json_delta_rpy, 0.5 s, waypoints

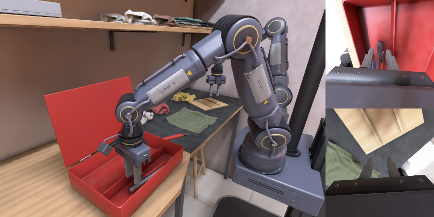R 407 -291 116, 0 0 -100, -77 -64 0, 34. L 371 523 66, 0 0 -100, 98 -17 0, 30. Base. Camera 57 845 471, 51 -77 -38, -83 -56 2

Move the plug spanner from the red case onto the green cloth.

{"right": {"position": {"x": 0.0, "y": 0.1, "z": 0.1}}, "left": {"position": {"x": 0.3, "y": 1.7, "z": -49.3}, "rotation": {"roll": 0.0, "pitch": 0.0, "yaw": 0.4}, "grip": 0.24}, "base": {"forward": 0.0, "left": -0.2, "turn_left": 0.0}}
